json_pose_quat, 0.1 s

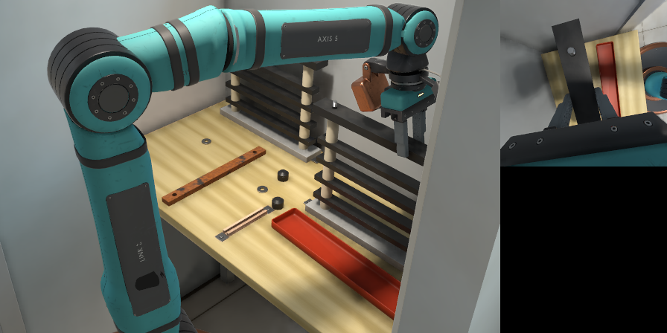R 541 -178 278, -1 -21 -98, -100 2 0, 41. Camera -393 -704 945, 57 59 -57, 72 -69 0
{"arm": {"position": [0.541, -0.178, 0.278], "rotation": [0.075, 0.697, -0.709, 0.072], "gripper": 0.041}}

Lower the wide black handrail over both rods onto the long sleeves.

{"arm": {"gripper": 0.062}}
